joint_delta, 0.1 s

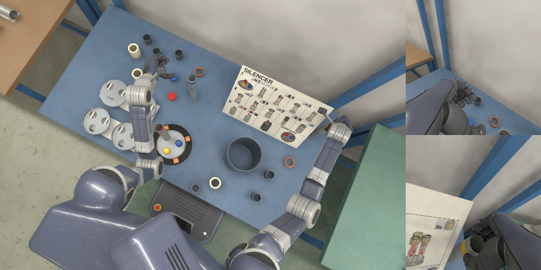R joints 29 58 -45 35 20 -51 32, 702 -394 176, 1 2 -100, 87 -49 0, 28, tips 15 26 124, 21 70 125, 3 70 125, -12 64 122, -28 66 109. L joints 2 21 21 110 1 -78 44, 550 321 336, 53 -37 -77, -57 -82 0, 49, tips 15 -15 124, 21 -79 125, 4 -79 125, -13 -79 121, -28 -81 109. Torso joints 706. Base. Camera 221 5 1260, 16 8 -98, 47 -88 1

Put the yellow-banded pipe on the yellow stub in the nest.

R515511480532516470506485t502523493i499484496m501491497r500500500l500500500 L500499500501501500500500t500500500r500500500l500500500 B500500500
